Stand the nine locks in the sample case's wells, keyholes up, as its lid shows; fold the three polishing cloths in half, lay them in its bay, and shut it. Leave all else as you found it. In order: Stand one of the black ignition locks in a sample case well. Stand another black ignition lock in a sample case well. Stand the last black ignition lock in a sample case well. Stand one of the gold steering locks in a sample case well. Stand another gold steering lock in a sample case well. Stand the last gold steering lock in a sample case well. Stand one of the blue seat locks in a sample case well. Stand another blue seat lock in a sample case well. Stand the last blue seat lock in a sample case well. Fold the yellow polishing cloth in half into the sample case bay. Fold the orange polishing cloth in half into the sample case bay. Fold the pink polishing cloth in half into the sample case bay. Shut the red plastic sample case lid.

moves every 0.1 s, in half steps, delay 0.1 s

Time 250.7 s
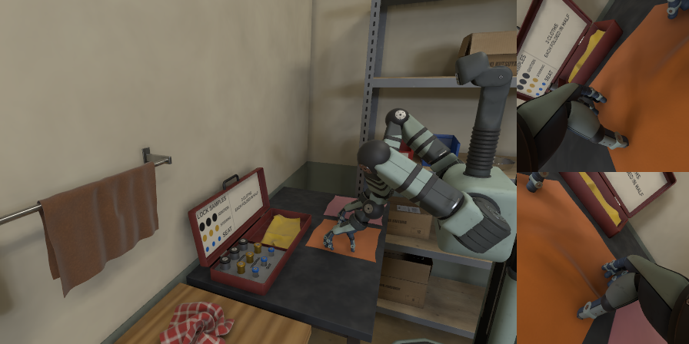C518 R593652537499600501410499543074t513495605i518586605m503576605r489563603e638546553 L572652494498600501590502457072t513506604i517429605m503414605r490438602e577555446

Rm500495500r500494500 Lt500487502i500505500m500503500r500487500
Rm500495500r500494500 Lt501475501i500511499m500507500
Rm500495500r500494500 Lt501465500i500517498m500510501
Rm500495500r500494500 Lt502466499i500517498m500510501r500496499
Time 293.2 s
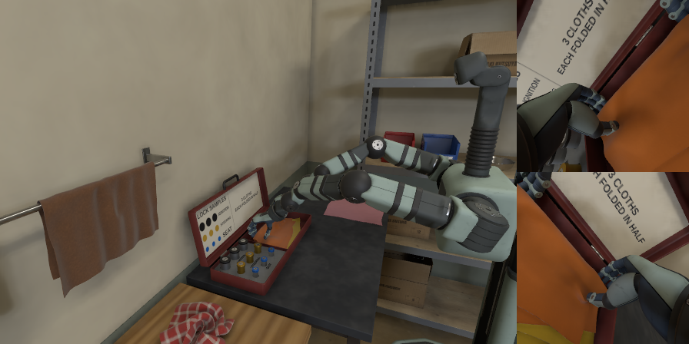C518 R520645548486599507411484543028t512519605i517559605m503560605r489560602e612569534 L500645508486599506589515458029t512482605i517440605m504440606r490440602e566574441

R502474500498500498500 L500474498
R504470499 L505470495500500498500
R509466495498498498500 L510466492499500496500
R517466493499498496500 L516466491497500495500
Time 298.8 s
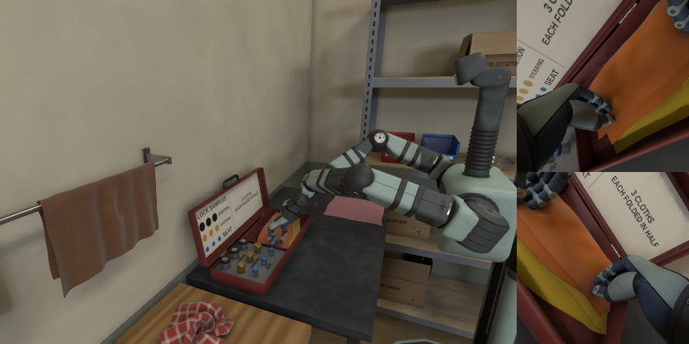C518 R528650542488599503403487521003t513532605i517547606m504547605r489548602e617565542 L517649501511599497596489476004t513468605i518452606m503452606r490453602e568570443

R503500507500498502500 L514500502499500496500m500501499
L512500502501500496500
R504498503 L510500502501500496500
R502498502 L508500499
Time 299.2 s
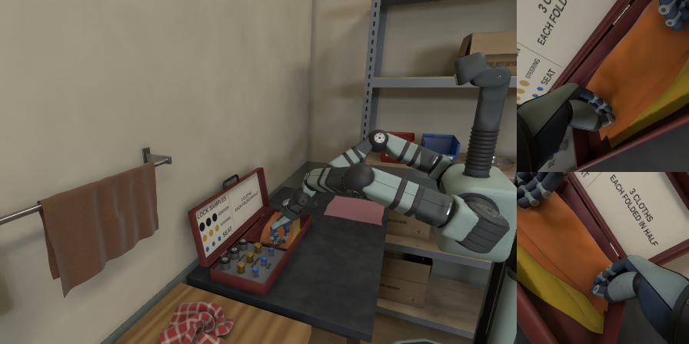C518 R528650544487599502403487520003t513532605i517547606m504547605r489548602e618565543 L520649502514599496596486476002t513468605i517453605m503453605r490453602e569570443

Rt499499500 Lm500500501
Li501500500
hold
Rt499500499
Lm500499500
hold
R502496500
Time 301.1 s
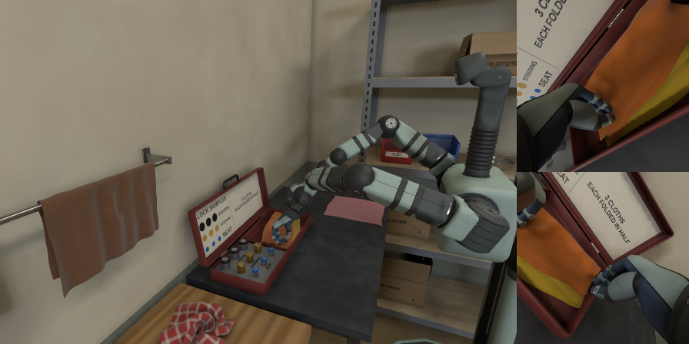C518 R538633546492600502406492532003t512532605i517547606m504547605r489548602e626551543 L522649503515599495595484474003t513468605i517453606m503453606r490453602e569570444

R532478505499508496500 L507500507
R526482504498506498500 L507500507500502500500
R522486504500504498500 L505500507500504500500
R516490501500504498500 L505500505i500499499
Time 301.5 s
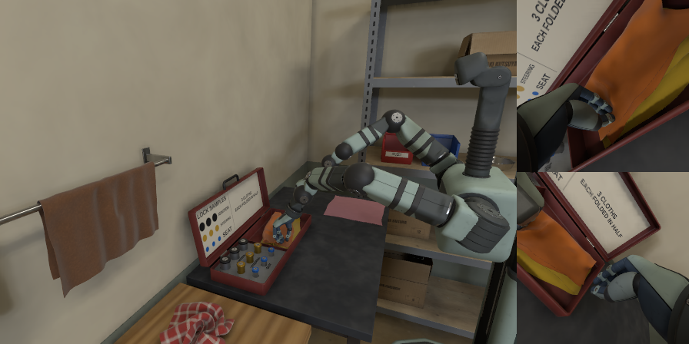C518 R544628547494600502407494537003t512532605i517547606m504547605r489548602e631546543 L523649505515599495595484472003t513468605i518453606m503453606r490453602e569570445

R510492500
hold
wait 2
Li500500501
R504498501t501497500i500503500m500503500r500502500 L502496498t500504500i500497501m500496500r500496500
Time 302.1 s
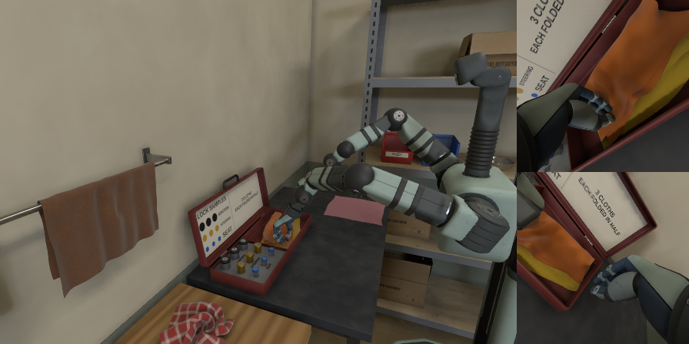C518 R546627547495600502408494538003t512532605i517547606m504547605r489548602e632544543 L523649506515599495594484471003t513468605i518452605m503453605r490453602e569570445

R506498503t501494500i500507500m500506500r500506500 L502492498t500508500i500493500m500491499r500493500
R511498506t500491500i500510500m500509500r500508500 L500482500t500511500i500488500m500486499r500490500
R517500507t500489500i500511500m500511500r500509500 L500472500502500502500t500512500i500488500m500488500r500489500
R522498512500500498500t500488500i500511500m500511500r500509500 L500462498501502504500t500512500i500488500m500490500r500488500
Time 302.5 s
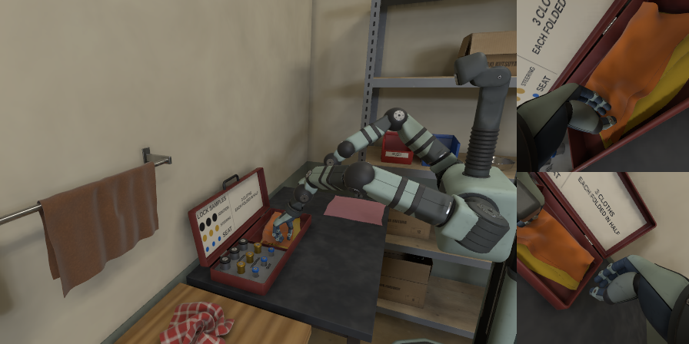C518 R547627548495600502408495538013t513527605i517552606m503552605r489553602e633544544 L523647506516599495594484471016t513475605i518446605m503445605r490446602e570569445

R528498517t500488500i500512500m500512500r500510500 L500452498501502504500t500512500i500489500m500491501r500489500
R533498518t500488500i500512500m500512500r500511500 L506444501501502504500t500512500i500489500m500490500r500488500
R537498523t500488500i500512500m500512500r500513500 L517436505501502506500t500512500i500489500m500489500r500488500e511472494
R544498526498498500500t500488500i500511500m500511500r500514500 L534444512503502507500t500512500i500489500m500488500r500488500
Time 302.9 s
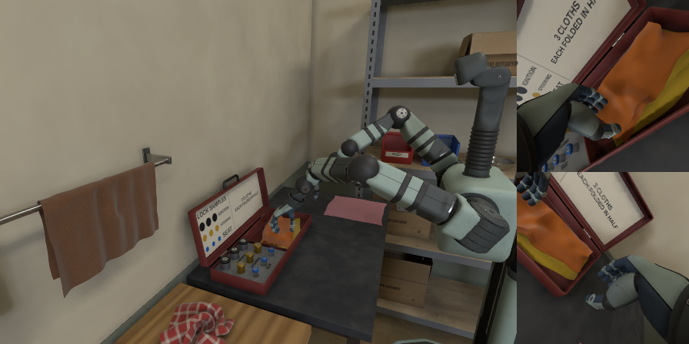C518 R552627552496600502408495538041t512513605i517566606m503566605r489564602e637542547 L523638506512599496594487469044t513488605i518432605m503432605r490433602e572563444

R550498529498498498500t500488500i500510500m500511500r500513500 L556462518503502507500t500510500i500491500m500490500r500490500
R551500531m500507500 L569478522503502509500m500494500r500494500
R554502530e541500533 L573488525503502507500
R557508524500498498500 L573494525501502506500
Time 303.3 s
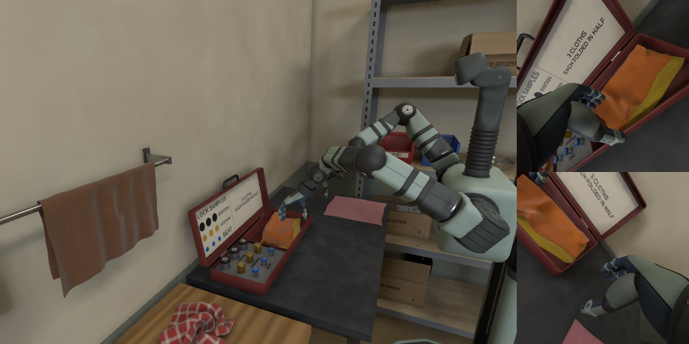C518 R563627558497600501407496537067t512499605i517579606m503579605r489580602e646540553 L534629510506600498594493467068t512501605i518420606m503420605r489420602e575556442

R558514518 L575496525501502506500
R557518512 L575498525503502505500
R558522506 L576504521503502505500
R557524502498498498500 L575512515501502504500
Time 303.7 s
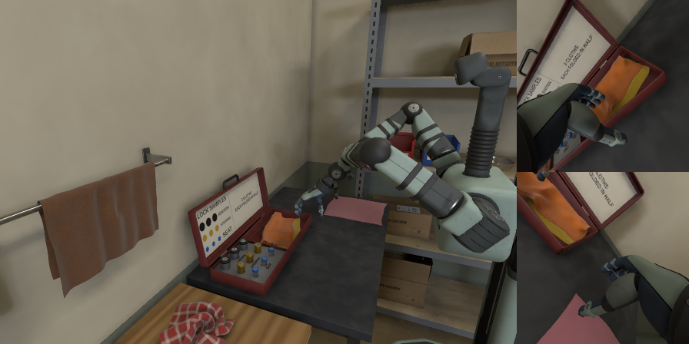C518 R575630563497600501407497536070t512498605i517580606m503580605r489581602e656540560 L550628516502600499594498466070t512502605i518420606m503420605r489419602e579553447

R555524501 L573520511
R553522501 L572526508
R549522500 L566532503e528500537
R541520499500498498500 L559534502502498500500
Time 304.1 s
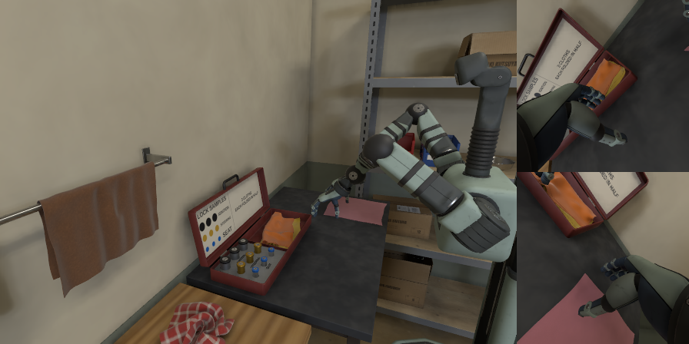C518 R587636563498600500406498535070t512498605i517580606m503580605r489581602e664542564 L566632519500600500594500465070t512502605i518420606m503420605r489419602e584552454

R535516498 L553530501
R531512497 L545524500500500500500
R525510498 L535518500
R516506499 L527514499
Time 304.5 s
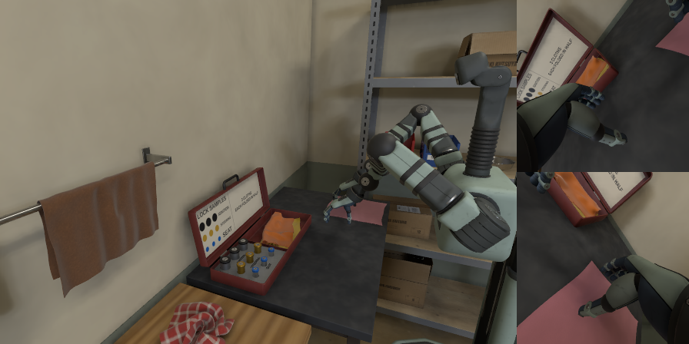C518 R596640563499600500406499534070t512498605i517580606m503580605r489581602e669544567 L578639520499600500594501466070t512502605i518420606m503420605r489419602e589553460

R511504498 L518508499
R507502497 L511504498
hold
R502498498
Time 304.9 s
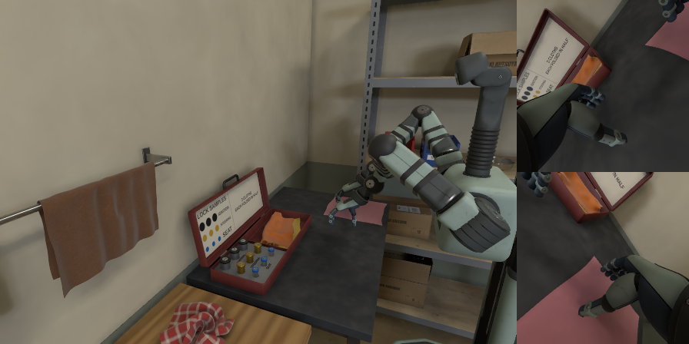C518 R598642563499600500406499534070t512498605i517580606m503580605r489581602e671545568 L582641520499600500594501466070t512502605i518420606m503420605r489419602e591554463

hold
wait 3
R499498496 L499498496
hold
hold
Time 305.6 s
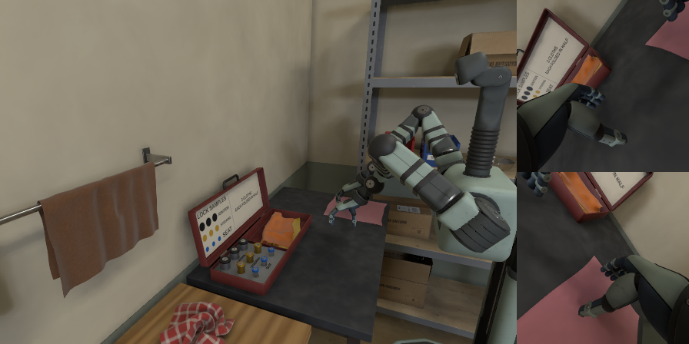C518 R598642563499600500406499534070t512498605i517580606m503580605r489581602e671545568 L582641520499600500594501466070t512502605i518420606m503420605r489419602e591554463

hold
hold
Re488486486
Re475470467
R501498496e469464458
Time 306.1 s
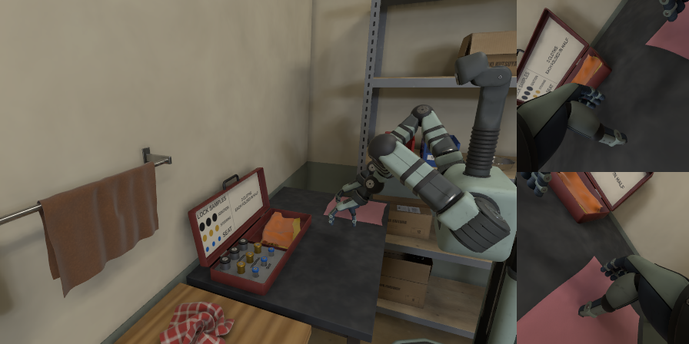C518 R598642563499600500406499534070t512498605i517580606m503580605r489581602e670543567 L582641520499600500594501466070t512502605i518420606m503420605r489419602e591554463

Re465466455
Re461470453
Re460474450
Re468484462
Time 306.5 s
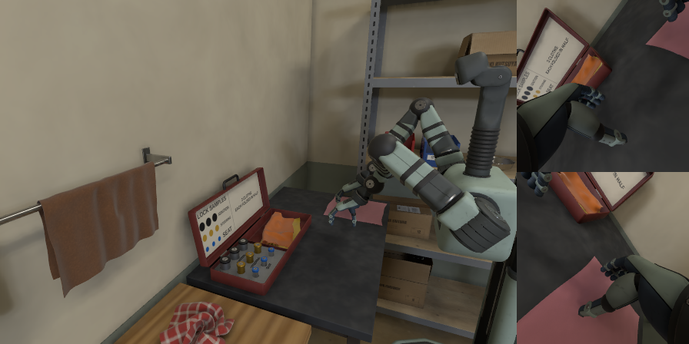C518 R598641563499600500406499534070t512498605i517580606m503580605r489581602e663535557 L582641520499600500594501466070t512502605i518420606m503420605r489419602e591554463

hold
hold
hold
hold
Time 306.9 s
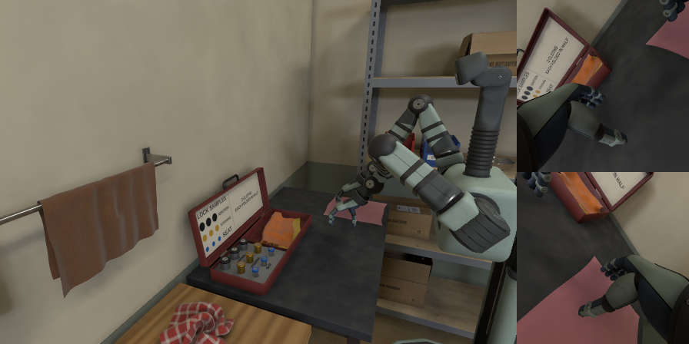C518 R598641563499600500406499534070t512498605i517580606m503580605r489581602e659533552 L582641520499600500594501466070t512502605i518420606m503420605r489419602e591554463

Re484496485
Re471492471
Re473494471
hold
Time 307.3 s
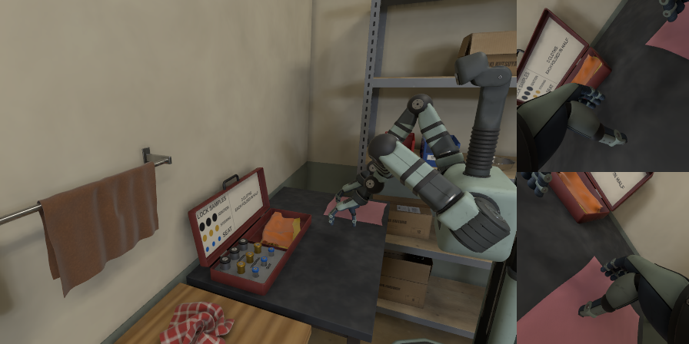C518 R598641563499600500406499534070t512498605i517580606m503580605r489581602e656532548 L582641520499600500594501466070t512502605i518420606m503420605r489419602e591554463

hold
hold
hold
hold
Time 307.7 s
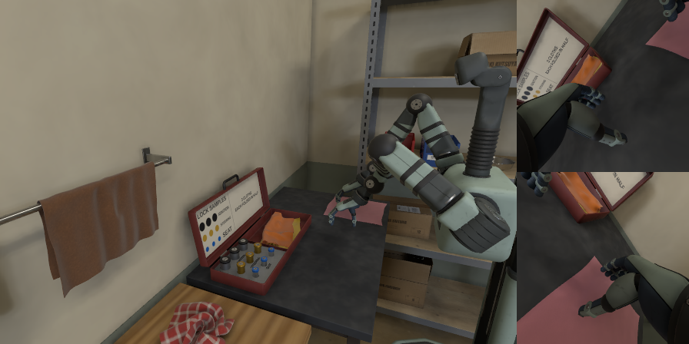C518 R598641563499600500406499534070t512498605i517580606m503580605r489581602e655532547 L582641520499600500594501466070t512502605i518420606m503420605r489419602e591554463

hold
Re491500494
R502502498e477500482
R504504499500500498500e461500465
R502502498e450502451
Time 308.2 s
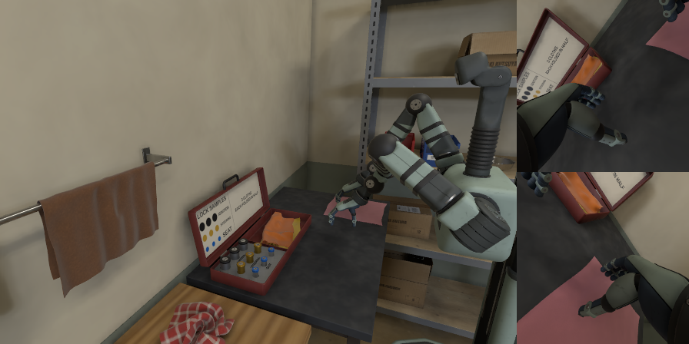C518 R598642563499600500406499534070t512498605i517580606m503580605r489581602e653531545 L582641520499600500594501466070t512502605i518420606m503420605r489419602e591554463

Re445504444
R500496498500500502500e452508449
R500494498e467508466
R500496498e484504485
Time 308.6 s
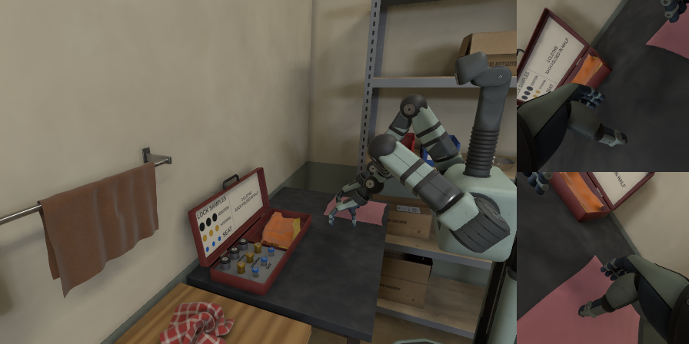C518 R598642563499600500406499534070t512498605i517580606m503580605r489581602e642532533 L582641520499600500594500466070t512502605i518420606m503420605r489419602e591554463

hold
hold
hold
B500498499
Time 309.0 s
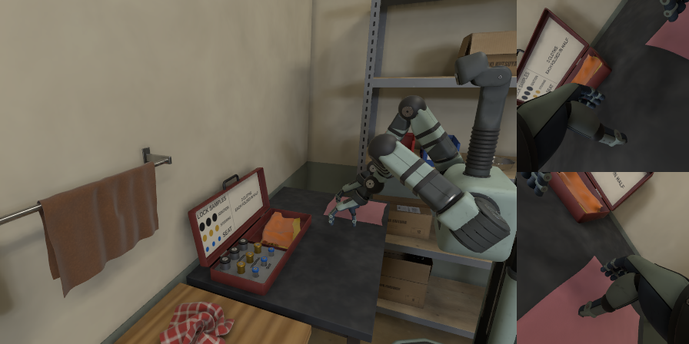C518 R598641563499600500406499534070t512498605i517580606m503580605r489581602e641532531 L582641520499600500594501466070t512502605i518420606m503420605r489419602e591554463

B500490496
B500476491
B501463486
B501454482
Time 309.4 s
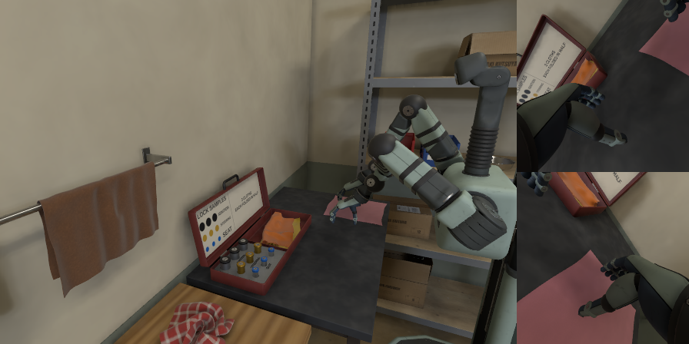C518 R603641570499600501407499536070t512498605i517580606m503580605r489581602e644532536 L585641526500600501593500464070t512502605i518420606m503420605r489419602e593554468

B500450480
B500451481
B500458484
B500469488
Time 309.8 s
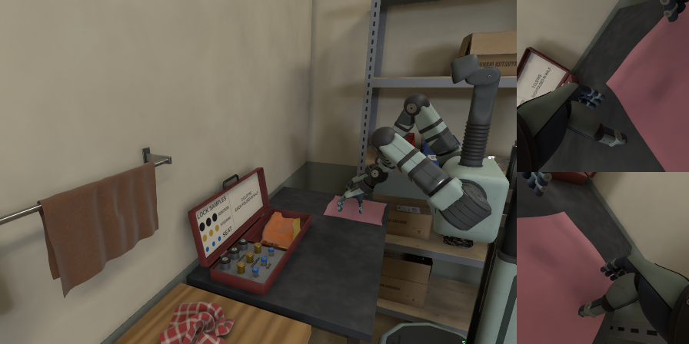C518 R620642595499600500409499541070t512498605i517580606m503580605r489581602e657532557 L600642553499600500591501459070t512502605i518420606m503420605r489419602e603554492

B500483493
hold
hold
hold
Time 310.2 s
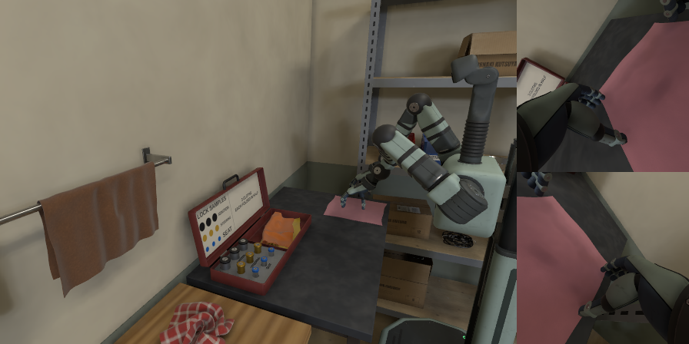C518 R624641601499600500410499543070t512498605i517580606m503580605r489581602e663532564 L604641559499600500590501457070t512502605i518420606m503420605r489419602e607554501

hold
hold
hold
hold
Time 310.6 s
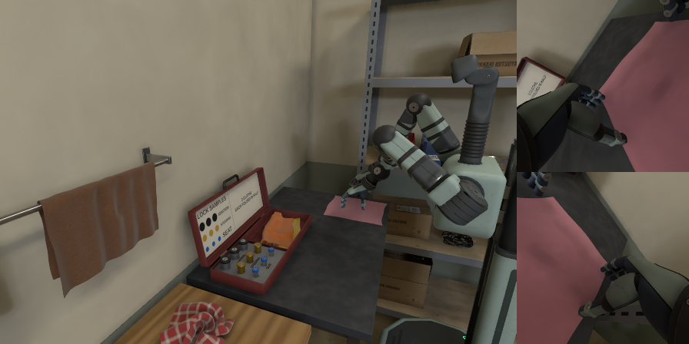C518 R624642601499600500410499543070t512498605i517580606m503580605r489581602e663532565 L604641559499600500590501457070t512502605i518420606m503420605r489419602e607554501

hold
hold
hold
R502502498 L502502498
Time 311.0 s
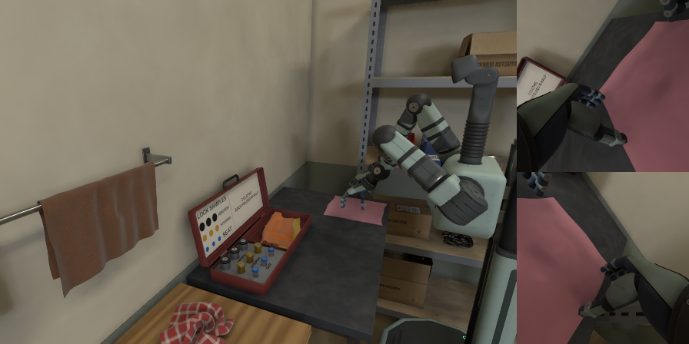C518 R624641601499600500410499543070t512498605i517580606m503580605r489581602e663532565 L604641559499600500590501457070t512502605i518420606m503420605r489419602e607554501

R500506498 L500506498
R501510496 L500510498
R501514496 L502514498
R500518498 L502518500
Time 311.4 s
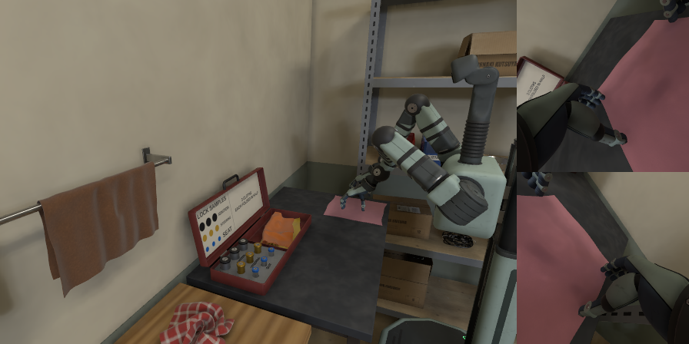C518 R624644601499600500410499543070t512498605i517580606m503580605r489581602e662533566 L604643559499600500590501457070t512502605i518420606m503420605r489419602e607555502

R500520498 L502522500
R499518496 L502520500
R499518496 L502516498
R501516496 L502516498
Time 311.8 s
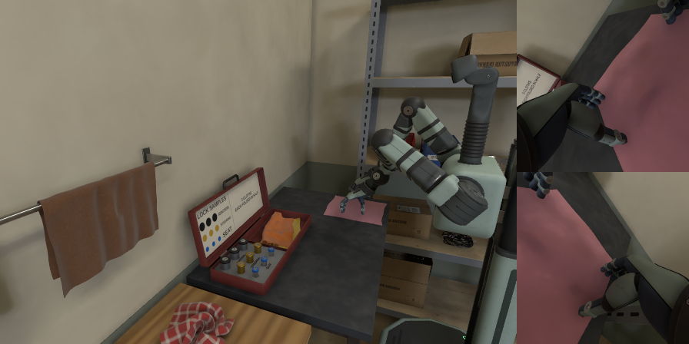C518 R624648601499600500410499543070t512498605i517580606m503580605r489581602e660536568 L604648560499600500590501457070t512502605i518420606m503420605r489419602e607558504

R501512496 L502514498
R500510498 L502510498
R500508498 L500508498
R501508496 L500508498
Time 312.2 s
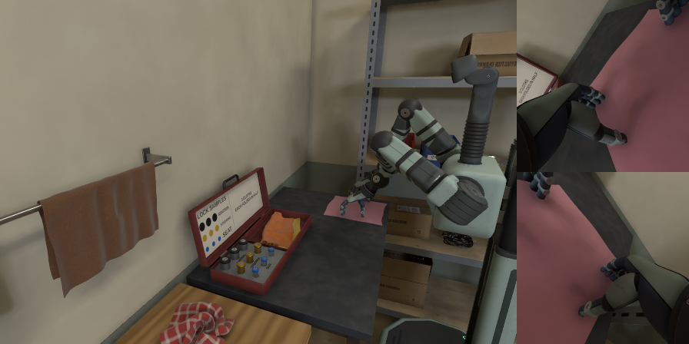C518 R624651601499600500410499543070t512498605i517580606m503580605r489581602e658538570 L604651560499600500590501457070t512502605i518420606m503420605r489419602e608560505

R501506496 L500506498
R500502498 L502504498
R502502498t500504500i500499500m500498500r500497500 L502504498
Rt501510501i500495500m500496500r500495500
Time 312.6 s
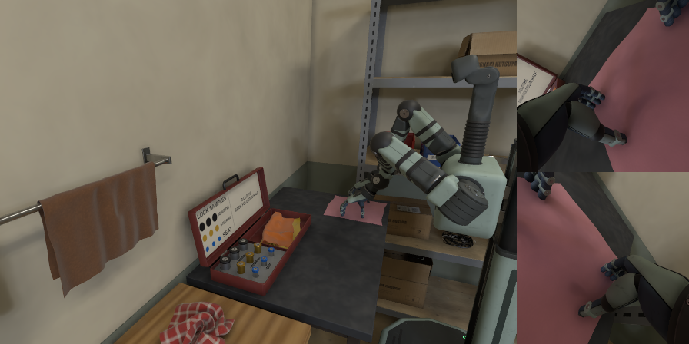C518 R624652600499600500410499543070t512498605i517580606m503580605r489581602e657539571 L604652560499600500590501457070t512502605i518420606m503419605r489419602e608560506

R500502498t501517501i500491501m500494500r500495500
Rt501515501i500493501r500496500
Rt501510500i500497500m500496500r500497500
Rt501508500m500498500r500497500 Lt501499500i500501500m501502501r500502500
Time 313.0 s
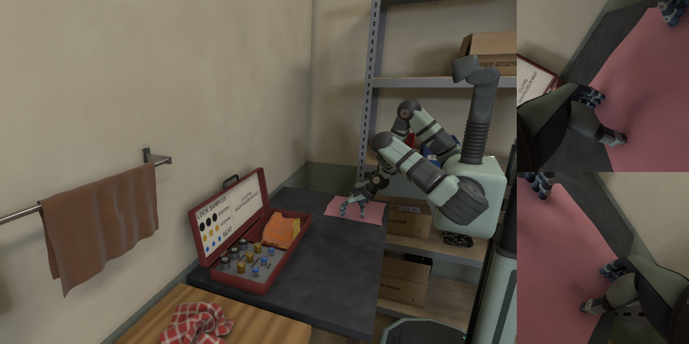C518 R624652600499600500410499543059t512504606i517574606m503575605r489575602e657539571 L604652560499600500590501457070t512502605i518420606m503419605r489419602e608561506

Rt501517499i500492500m500496500 Lt500496500i500504500m500506501r500505500
Rt502528496i500486499m500492499r500497500 Lt500492500i500508500m500509500r500508500
Rt502528496i500486499m500491499r500497500 Lt500489500i500510500m500512500r500510500
Rt502527494i500485497m500490499r500495500 Lt500488500i500511500m500501500r500511500
Rt502521493i500483496m500485499r500492500 Lt500488500i500511500m500498500r500512500
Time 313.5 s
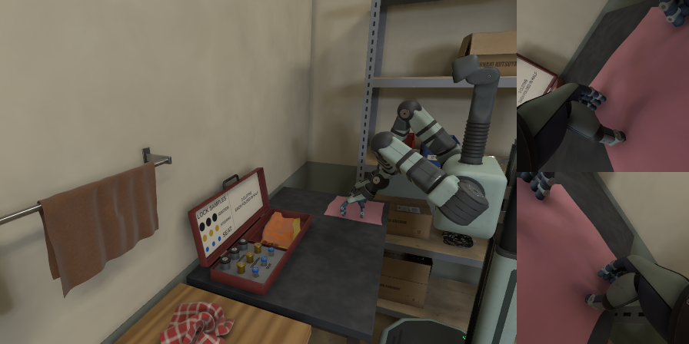C518 R624652600499600500410499543031t514522604i517564606m503568604r489572602e657539571 L604652560499600500590501457062t512499604i518427606m503422605r490427602e608561506

Ri500483496m500486499r500490500 Lt501488500i500511500r500512500
Rt500509496i500487497m500488498r500489500 Lt501499500i500503500m501501500r500499500
Rt500503499m500491499r500489500 Lt501489500i500506499m501506500r500497500
Rt499498502i500497500m500495500r500489500 Lt502478497i499512498m500511500r500496500
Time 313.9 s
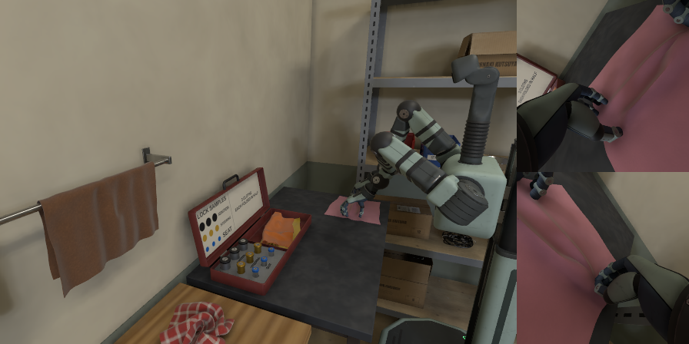C518 R624653600499600500410499543000t515541598i518549602m503554603r489561602e657540571 L604652560499600500590501457052t512492605i518433606m503422605r489439602e608560506

Rt499494504i500499501m500499501r500491500 Lt503470494i499516496m500512499
Rt499493504i500500501m500500501r500493500 Lt503470493i500515497m500511499r500502500
Rt499493503m500500501r500495500 Lt502479493i500515496m500512498r500506500
Rt499494502i500501501r500496500 L503502496t501488495i500513497m500511498r500509500
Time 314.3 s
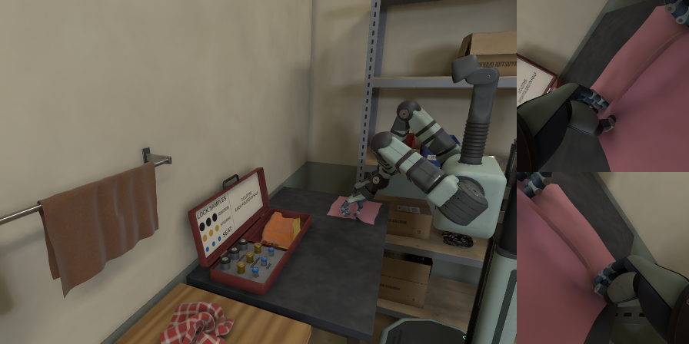C518 R624653600499600500410499543000t514537601i518548603m503549603r489550602e657540571 L604652560499600500590501457017t514468601i517446603m503432604r489435602e608561506

Rt499494502i500502501m500500501 Lt500492497i500511497m500510499r500510500
Rt499494502 Lt500494498i500510498r500508500
Ri500502501r500499500 L503502496500500500500t500497500i500508499r500506500
Lt499501502i499506500m500500501r500504500
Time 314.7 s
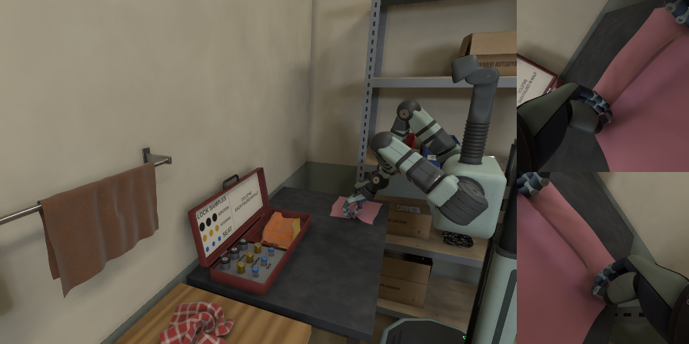C518 R624652600499600500410499543003t513533602i518549604m503549604r489546602e657539571 L604652560499600500590501457002t515463599i518451603m503445603r489445602e608560506

Rt500495502r500499500 Lt499503502i499504500r500504500
Lt499505502r500504500
Lt499504502i500502500m500500501
Lt499504502i500500501
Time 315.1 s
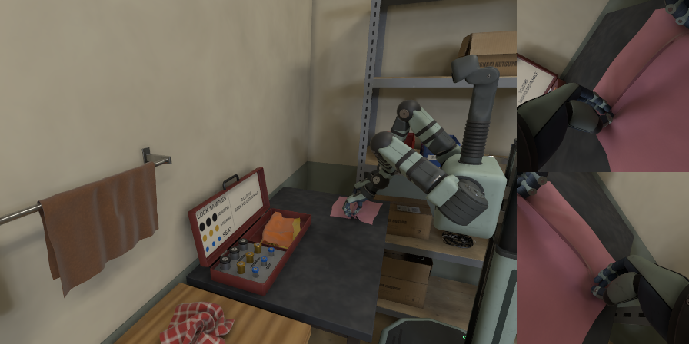C518 R624652600499600500410499543004t513532603i518549605m503549604r489545602e657539571 L604652560499600501590501457005t514467602i517453604m503445604r489451602e608560506

Rr500499500 Lt499503501m500500501
Lr500501500
Lt499503501r500502500
hold
hold
Lt499503501
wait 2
Rt500495501i500501500m500501500r500502500 Lt499505501i500498500m500499500r500498500
Rt500491501i500505501m500505501r500508500 Lt499511501i501490501m500494500r500491501
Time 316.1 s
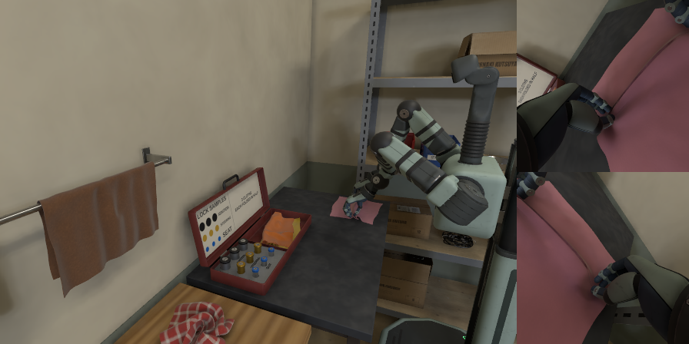C518 R624652600499600500410499543005t513532603i518550605m503549605r489544602e657539571 L604652560499600501590501457008t513470603i517453605m503445605r489454602e608560506

Rt499487502i500509501m500510501r500511500 Lt499518502i501481501m500488501r500482500
Rt499487501i500510500m500511500r500514500 Lt499519501i500480500m500487500r500480500
Rt499487501i500510500m500510500r500511500 Lt500518500i500482499m500489500
Rt500487501i500508500 Lt500515500i500486499m500492500r500492499
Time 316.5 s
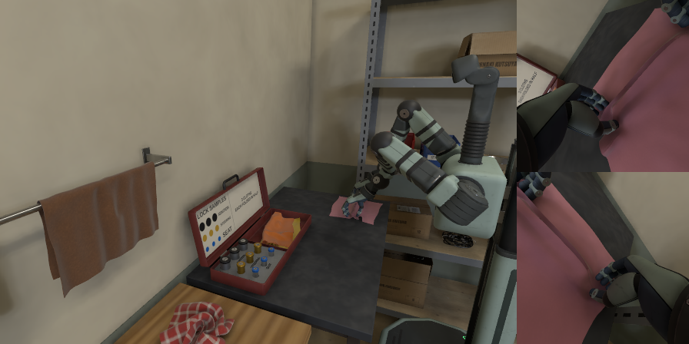C518 R624652600499600500410499543020t512525604i518558605m503558605r489557602e657539571 L604652560499600501590501457034t513482604i518436605m503434605r489436603e608560506

Rt500488501i500502500m500502500 Lt500514500i500494500m500494500
Rt500488501 Lt500512500i500501500
Rt501489501m500499500 Lt500511500
Rt501490501 Li500503500
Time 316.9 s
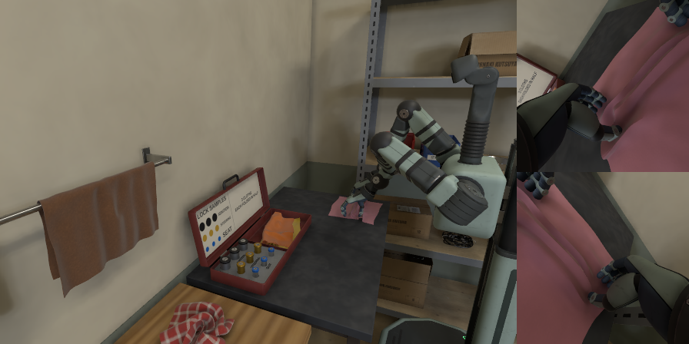C518 R624652601499600500410499543029t512519604i518561605m503562605r489561602e657539571 L604652560499600500590501457050t513491604i518429605m503429605r489431602e608560506

Rt501500501i500499500r500497500 Lt500495500i500502500m500500501r500503500
Rt501508499i500496499m500499500r500495500 Lt500483499i500507500m500504500
Rt502515497i500492498m500497499 Lt501473495i500512499m500507499
Rt502514497 Lt502473495i500512499m500509499r500502500
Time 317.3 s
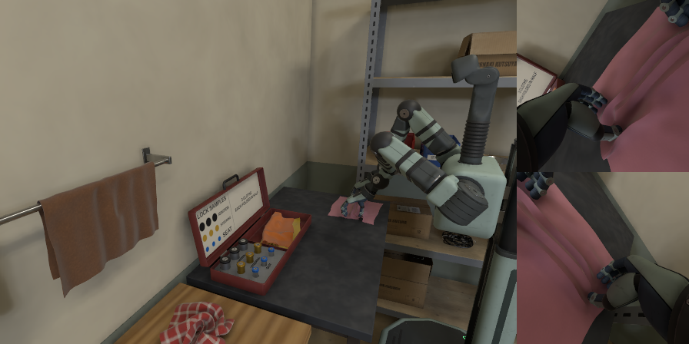C518 R624652600499600500410499543026t512522604i518559605m503560605r489558602e657539571 L604652560499600500590501457043t513487604i518434605m503429605r489433602e608560506

Rt501508499i500496500r500498500 Lt501484497m500508499r500505500
Rt500501501i500500501r500498500 Lt500498500m500507500r500508500
Rt500496502i500502501m500499501r500498500 Lt499505502i500502500r500508500
Ri500502501r500497500 Lt499506502i500500501r500506500
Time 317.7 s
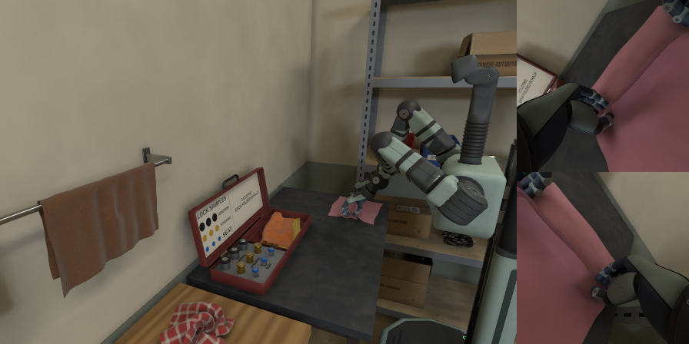C518 R624652600499600500410499543012t513531602i518553604m503558604r489555602e657539571 L604652560499600500590501457015t514468601i518443604m503436604r489439602e608561506

Rt500495502 Lt499506502i500499501r500504500
Rr500497500 Lt499505502
Rt499495501m500499500 Lt499505502m500502501
Li500499500r500501500
